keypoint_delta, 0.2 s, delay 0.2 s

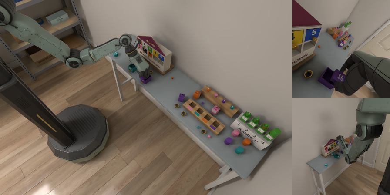R -39 928 801, 0 100 0, 69 0 -72, 20, tips 20 29 148, 20 82 150, 8 55 76, -14 51 67. Base. Camera 1008, -2 83 55, 100 2 0

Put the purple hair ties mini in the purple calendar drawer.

R515506513513500491491500512t501509498i501492498m500500500r500499501
